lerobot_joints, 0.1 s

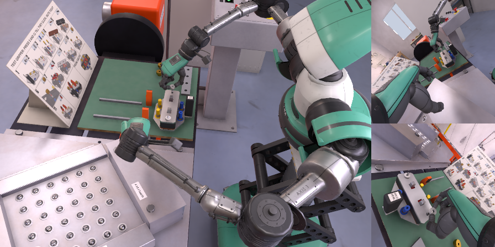R joints 121 78 -118 121 77 -46 21, 492 -245 84, -1 0 -100, 89 45 -1, 7, tips 18 31 106, 18 62 108, 7 45 63, -10 42 56, -22 42 51. L joints 100 47 -84 81 130 -67 -60, 561 117 178, 1 -21 -98, -4 98 -21, 67, tips 15 -6 125, 24 -88 126, 6 -88 125, -10 -40 66, -21 -39 59. Torso joints 201. Base. Camera 480 752 951, -4 -68 -73, -100 -2 7
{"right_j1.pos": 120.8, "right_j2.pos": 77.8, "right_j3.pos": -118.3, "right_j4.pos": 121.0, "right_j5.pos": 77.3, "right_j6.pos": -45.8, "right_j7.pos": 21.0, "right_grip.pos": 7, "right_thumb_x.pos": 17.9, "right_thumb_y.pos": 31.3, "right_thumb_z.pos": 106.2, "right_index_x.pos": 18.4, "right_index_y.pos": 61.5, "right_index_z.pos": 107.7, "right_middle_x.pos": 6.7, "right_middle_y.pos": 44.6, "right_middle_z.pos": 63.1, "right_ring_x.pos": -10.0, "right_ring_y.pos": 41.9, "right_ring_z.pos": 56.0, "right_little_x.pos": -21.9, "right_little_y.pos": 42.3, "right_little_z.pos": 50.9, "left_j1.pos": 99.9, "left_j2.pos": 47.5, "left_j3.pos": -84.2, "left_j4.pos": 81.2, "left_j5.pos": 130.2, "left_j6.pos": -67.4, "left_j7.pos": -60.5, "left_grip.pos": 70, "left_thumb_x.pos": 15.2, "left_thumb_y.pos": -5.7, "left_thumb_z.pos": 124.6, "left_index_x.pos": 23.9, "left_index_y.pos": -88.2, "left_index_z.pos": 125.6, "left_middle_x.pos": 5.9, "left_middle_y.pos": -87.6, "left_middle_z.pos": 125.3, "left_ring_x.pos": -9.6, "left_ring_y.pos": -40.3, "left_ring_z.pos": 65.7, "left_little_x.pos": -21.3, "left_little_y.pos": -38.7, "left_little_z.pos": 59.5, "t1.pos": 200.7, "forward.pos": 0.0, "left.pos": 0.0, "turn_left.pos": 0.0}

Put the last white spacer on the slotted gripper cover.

{"right_j1.pos": 120.3, "right_j2.pos": 78.7, "right_j3.pos": -118.5, "right_j4.pos": 121.9, "right_j5.pos": 75.0, "right_j6.pos": -44.5, "right_j7.pos": 21.8, "right_grip.pos": 0, "right_thumb_x.pos": 18.0, "right_thumb_y.pos": 33.8, "right_thumb_z.pos": 105.0, "right_index_x.pos": 19.2, "right_index_y.pos": 56.4, "right_index_z.pos": 105.1, "right_middle_x.pos": 6.7, "right_middle_y.pos": 44.6, "right_middle_z.pos": 63.0, "right_ring_x.pos": -10.1, "right_ring_y.pos": 42.1, "right_ring_z.pos": 55.9, "right_little_x.pos": -21.4, "right_little_y.pos": 41.8, "right_little_z.pos": 51.2, "left_j1.pos": 99.9, "left_j2.pos": 47.5, "left_j3.pos": -84.2, "left_j4.pos": 81.2, "left_j5.pos": 130.2, "left_j6.pos": -67.4, "left_j7.pos": -60.5, "left_grip.pos": 70, "left_thumb_x.pos": 15.3, "left_thumb_y.pos": -5.8, "left_thumb_z.pos": 124.6, "left_index_x.pos": 23.8, "left_index_y.pos": -88.4, "left_index_z.pos": 125.6, "left_middle_x.pos": 5.9, "left_middle_y.pos": -87.8, "left_middle_z.pos": 125.3, "left_ring_x.pos": -9.7, "left_ring_y.pos": -40.4, "left_ring_z.pos": 65.4, "left_little_x.pos": -20.9, "left_little_y.pos": -38.7, "left_little_z.pos": 58.9, "t1.pos": 200.7, "forward.pos": 0.1, "left.pos": -0.2, "turn_left.pos": 0.0}
